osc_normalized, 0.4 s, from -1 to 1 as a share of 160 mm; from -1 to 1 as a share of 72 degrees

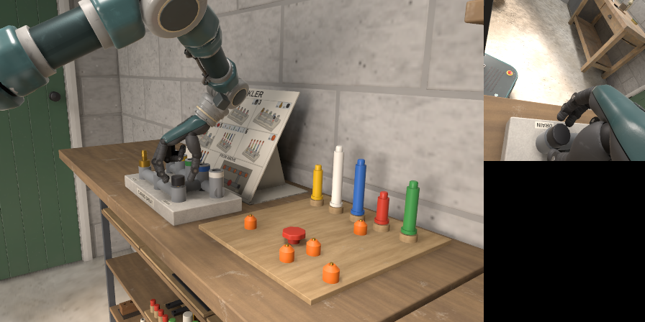R 286 -517 90, -5 5 -100, 19 98 4, 39, tips 15 20 124, 23 74 125, 7 74 125, -10 40 66, -21 39 59. Base. Camera -563 -398 322, 93 -29 -23, -30 -95 0

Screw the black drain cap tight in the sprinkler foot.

[0.003, 0.005, -0.010, -0.015, -0.049, 0.601, 0.19, 0.000, 0.000, 0.000, 0.000, 0.000, 0.000, 0.000, 0.000, 0.000, 0.000, 0.000, 0.000, 0.000, 0.000, 0.000, 0.000, 0.000, 0.000]
